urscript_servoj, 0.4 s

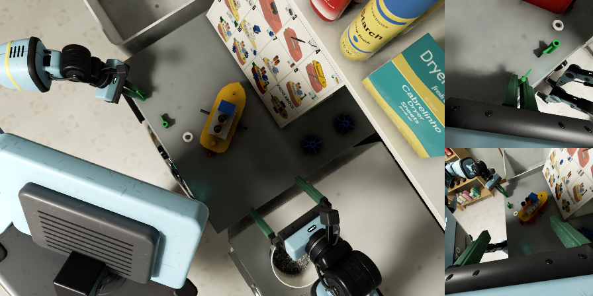R joints 102 43 -30 108 -67 89 -6, 458 -144 317, 5 80 -60, 97 -18 -17, 110. L joints 137 94 -118 132 -80 51 -28, 391 312 40, 28 -52 -80, -87 -50 2, 6. Torso joints 379. Base. Camera 405 -33 1069, 5 6 -100, 73 -69 0
servoj([1.7735, 0.7461, -0.5227, 1.8890, -1.1662, 1.5596, -0.0969]) # right
rq_move(0) # right
servoj([2.3847, 1.6455, -2.0534, 2.3024, -1.4015, 0.8822, -0.4955]) # left
rq_move(241) # left
set_torso([0.379])
set_base([0.000, 0.000, 0.0000])

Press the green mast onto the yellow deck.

servoj([1.7731, 0.7459, -0.5229, 1.8872, -1.1663, 1.5599, -0.0985]) # right
servoj([2.4566, 1.5937, -1.8996, 2.2552, -1.1993, 1.0732, -0.5823]) # left
rq_move(255) # left
set_base([0.000, 0.000, -0.0002])
